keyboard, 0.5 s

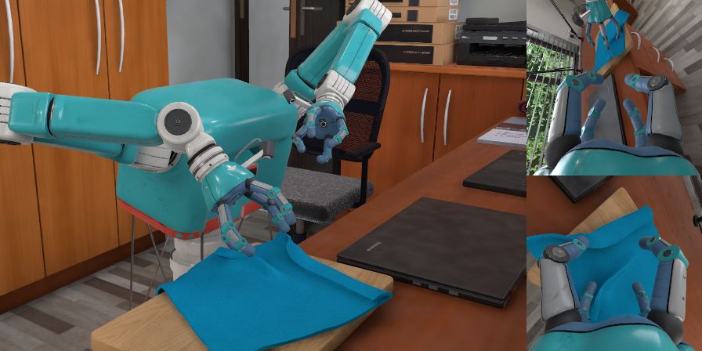R 6 328 834, 62 70 -35, -50 0 -87, 90, tips 0 -52 124, 51 0 123, 0 52 123, -51 0 123. L 104 254 1129, -25 38 -89, -90 24 36, 43, tips 0 29 123, 28 0 123, 0 -28 123, -29 0 123. Camera 399, 0 27 96, 100 0 0

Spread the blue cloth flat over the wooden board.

R> d7 r24 s8 ring -1 0 0
